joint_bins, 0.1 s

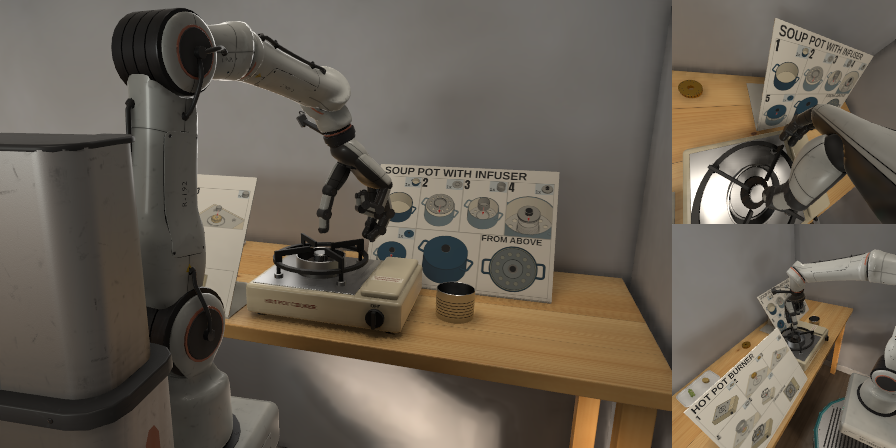R joints 15 -2 104 -34 70 23, 542 -148 159, -16 19 -97, 61 -75 -25, 92, tips 22 10 177, 34 123 178, 9 123 178, -14 57 94, -31 55 85. Torso joints 352. Base. Camera -534 -368 451, 94 22 -25, 22 -97 0

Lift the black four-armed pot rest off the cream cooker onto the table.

128 129 132 129 122 132 148 128 133 128 128 124 128 128 124 128 128 128 128 128 128 128 128 128 128 128
